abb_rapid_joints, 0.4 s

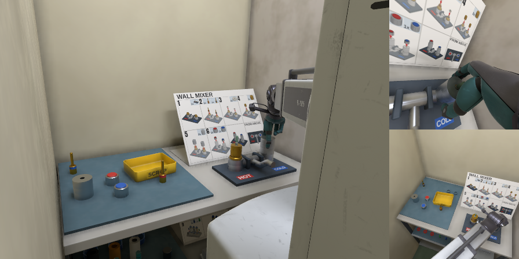R joints 28 84 89 -6 -48 11, 649 -314 100, 0 1 -100, 81 -59 -1, 69, tips 15 6 122, 24 89 123, 6 89 123, -9 31 78, -19 32 70. Torso joints 699. Base. Camera -147 353 433, 88 -39 -28, -40 -92 2
MoveAbsJ [27.7,84.1,89.4,-6.0,-48.1,11.2], vmax, fine, tool0;
g_MoveTo 68.5;
Set_thumb [15.2,5.8,121.6];
Set_index [24.0,89.3,122.7];
Set_middle [6.4,89.3,122.9];
Set_ring [-9.0,31.3,78.2];
Set_little [-18.6,32.2,70.2];
Set_torso [698.9];
Set_base [0.0,0.0,0.0];

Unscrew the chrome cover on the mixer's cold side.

MoveAbsJ [19.7,84.6,134.3,-35.0,-70.7,72.6], vmax, fine, tool0;
g_MoveTo 69.0;
Set_thumb [15.3,5.8,121.5];
Set_index [24.0,89.8,122.9];
Set_middle [6.4,89.7,123.0];
Set_ring [-8.7,30.8,77.1];
Set_little [-18.1,32.1,70.1];
